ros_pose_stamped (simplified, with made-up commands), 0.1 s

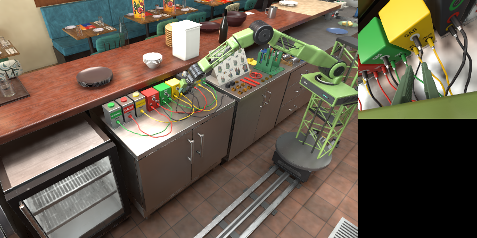R 1152 -224 974, 30 -45 -84, -95 -19 -24, 21. Base. Camera 1605 1234 1913, -22 -76 -61, -96 29 -1
pose: {position: {x: 1.1519, y: -0.2244, z: 0.9744}, orientation: {x: 0.723, y: -0.631, z: 0.272, w: 0.071}}
gripper: {position: 0.0207}
base: {forward: 0.0000, left: 0.0000, turn_left: 0.000}

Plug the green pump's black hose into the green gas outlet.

pose: {position: {x: 1.0973, y: -0.2218, z: 0.9646}, orientation: {x: 0.689, y: -0.675, z: 0.245, w: 0.099}}
base: {forward: -0.0001, left: 0.0000, turn_left: 0.000}
